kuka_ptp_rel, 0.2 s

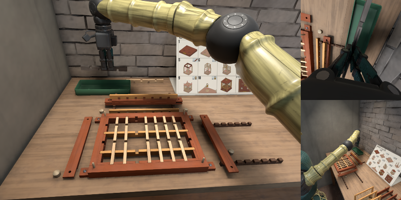R joints 112 -7 67 41 -57 -91 -35, 917 180 144, -2 0 -100, 98 -19 -2, 8. Torso joints 409. Camera 190 154 450, 80 -20 -57, -21 -98 4

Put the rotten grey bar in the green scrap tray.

PTP_REL {A1 -1.28, A2 -1.32, A3 -0.36, A4 -3.25, A5 -0.30, A6 -0.17, A7 -3.91}
GRIP(0.0)
